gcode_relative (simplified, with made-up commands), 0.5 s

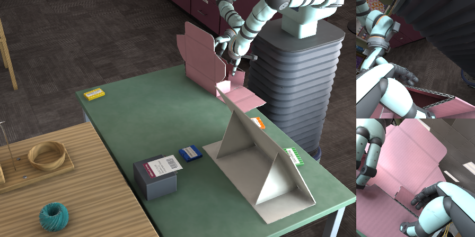R 382 -102 874, 56 18 -81, 81 6 58, 36, tips 13 15 104, 18 63 105, 3 64 105. L 363 30 859, 10 -7 -99, 50 86 -2, 62, tips 12 -2 105, 18 -76 106, 4 -77 105. Base. Camera 1421 1503 1901, -37 -71 -59, -88 47 0

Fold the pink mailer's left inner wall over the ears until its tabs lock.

T1 G91 G1 X0.1 Y0.0 Z0.0 A0.0 B0.0 C0.0 S32.6
T2 G91 G1 X4.3 Y16.1 Z3.3 A-4.5 B-1.8 C-8.4 S80.6
T2 M100 (thumb) -0.2 3.1 0.4
T2 M100 (index) -0.4 -5.1 -0.1
T2 M100 (middle) 0.0 -3.0 -0.4
